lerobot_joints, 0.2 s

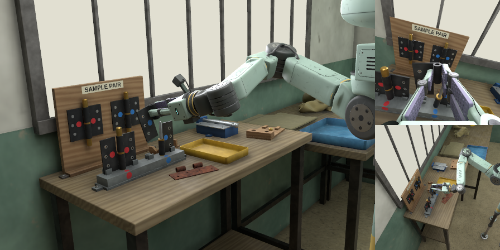R joints 6 109 -90 128 -149 100 92, 649 391 176, 93 28 -23, 33 -92 21, 19. Torso joints 608. Base. Camera -300 841 390, 84 -49 -24, -51 -86 -4
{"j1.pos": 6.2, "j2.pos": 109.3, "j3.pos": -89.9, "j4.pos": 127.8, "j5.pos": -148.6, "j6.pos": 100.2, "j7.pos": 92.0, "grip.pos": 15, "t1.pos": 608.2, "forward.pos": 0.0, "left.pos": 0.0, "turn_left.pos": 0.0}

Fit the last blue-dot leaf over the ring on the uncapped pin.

{"j1.pos": 8.8, "j2.pos": 107.1, "j3.pos": -91.3, "j4.pos": 129.9, "j5.pos": -156.0, "j6.pos": 100.9, "j7.pos": 99.1, "grip.pos": 0, "t1.pos": 608.3, "forward.pos": 0.0, "left.pos": 0.0, "turn_left.pos": 0.0}
